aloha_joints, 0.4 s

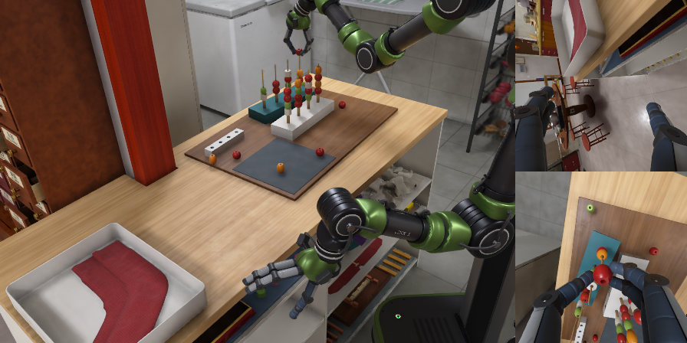R joints 59 44 78 23 -88 148, 461 -756 218, 0 0 -100, -94 35 0, 19, tips 0 -17 145, 12 20 147, -12 17 146. L joints 15 5 113 0 -104 0, 592 353 102, 78 20 -60, -58 -15 -80, 126, tips 0 75 145, 12 -74 147, -12 -74 147. Torso joints 636. Base. Camera 581 1011 861, 3 -83 -56, -100 0 -6
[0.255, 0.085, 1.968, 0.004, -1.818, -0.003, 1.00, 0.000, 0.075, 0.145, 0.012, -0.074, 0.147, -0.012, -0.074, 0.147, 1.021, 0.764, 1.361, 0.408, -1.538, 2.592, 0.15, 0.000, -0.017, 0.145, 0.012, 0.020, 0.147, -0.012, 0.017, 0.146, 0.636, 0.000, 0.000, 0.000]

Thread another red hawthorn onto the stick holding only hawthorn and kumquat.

[0.257, 0.085, 1.969, 0.005, -1.819, -0.004, 1.00, 0.000, 0.075, 0.145, 0.012, -0.074, 0.147, -0.012, -0.074, 0.147, 1.021, 0.712, 1.319, 0.411, -1.454, 2.556, 0.01, 0.000, -0.006, 0.143, 0.012, 0.012, 0.145, -0.012, 0.010, 0.145, 0.636, 0.000, 0.000, 0.000]
